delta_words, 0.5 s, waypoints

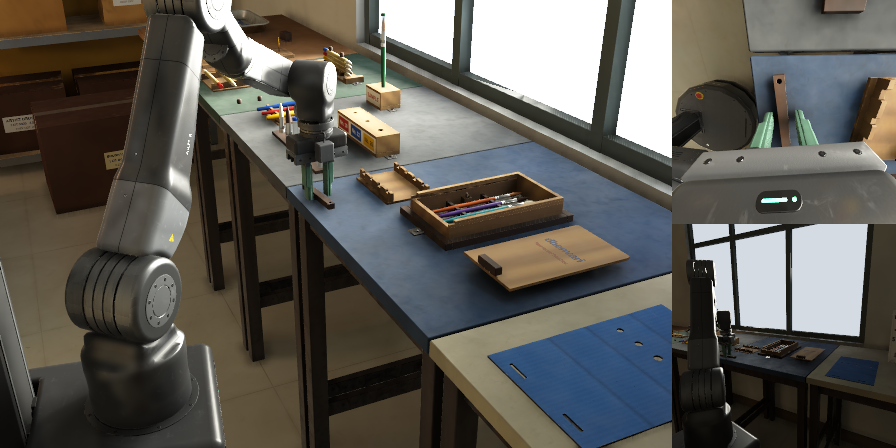R -49 602 1367, 0 100 0, 89 0 46, 31. Base. Camera 617, -1 44 90, 100 2 0

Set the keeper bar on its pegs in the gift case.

R up 1 close 31 B500500500
